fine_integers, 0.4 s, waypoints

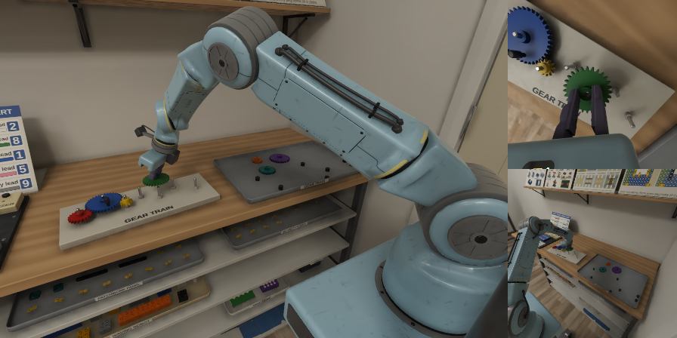R 665 342 95, 27 29 -92, 72 -69 0, 18. Camera -67 413 455, 79 -42 -45, -47 -88 1
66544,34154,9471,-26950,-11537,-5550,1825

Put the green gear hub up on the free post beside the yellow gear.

66479,34295,9176,-26926,-11532,-5567,0
